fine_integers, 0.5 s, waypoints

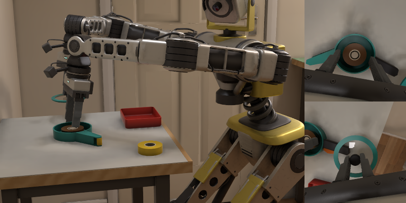R 527 -160 90, 17 4 -98, 23 -97 0, 24. L 568 -1 50, 17 -1 -98, -6 -100 0, 71. Base. Camera 955 1322 445, -42 -87 -25, -90 44 -2
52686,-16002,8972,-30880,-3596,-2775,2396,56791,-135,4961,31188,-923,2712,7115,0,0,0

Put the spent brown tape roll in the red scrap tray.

52718,-15936,8867,-30850,-3591,-2747,31,56794,-86,2003,31167,-892,2798,7115,-49,14,-2
